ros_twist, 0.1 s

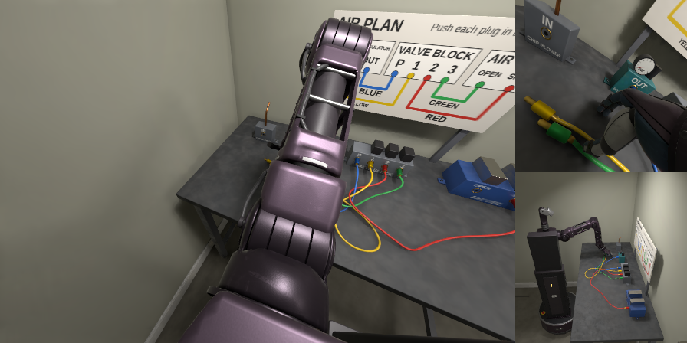R 112 -599 18, 12 -2 -99, -28 -96 -2, 52, tips 13 7 105, 20 72 105, 5 72 105, -9 34 56, -18 32 50. Base. Head -71 48. Camera 75 -79 533, 22 -63 -74, -95 -32 0

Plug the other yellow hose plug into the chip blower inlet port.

twist: {linear: {x: 0.033, y: 0.075, z: 0.001}, angular: {x: 0.00, y: 0.00, z: 0.00}}
gripper: {position: 0.052}
thumb: {thumb_x: 0.000, thumb_y: 0.000, thumb_z: 0.000}
index: {index_x: 0.000, index_y: 0.000, index_z: 0.000}
middle: {middle_x: 0.000, middle_y: 0.000, middle_z: 0.000}
ring: {ring_x: 0.000, ring_y: 0.000, ring_z: 0.000}
little: {little_x: 0.000, little_y: 0.000, little_z: 0.000}
cmd_vel: {linear: {x: 0.000, y: 0.000}, angular: {z: 0.00}}
head: {pan: 0.00, tilt: 0.00}
